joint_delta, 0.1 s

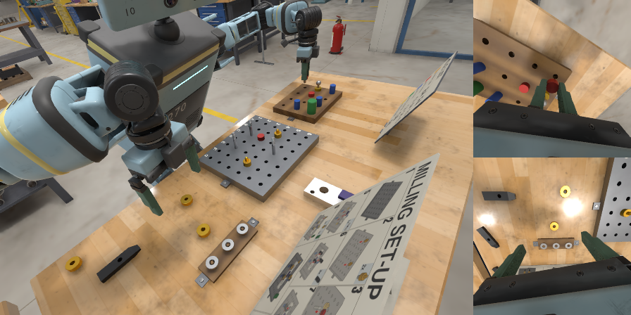R joints 153 73 -101 125 -70 101 -127, 382 -336 172, 0 0 -100, -1 100 0, 110. L joints 139 83 -102 121 -84 94 -138, 399 412 81, -1 -1 -100, -7 100 0, 22. Torso joints 366. Base. Camera 691 -524 508, -46 60 -65, 85 50 -15

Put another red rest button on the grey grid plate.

R473501535499499511503500 L534451510520543520570489 T498 B500500500
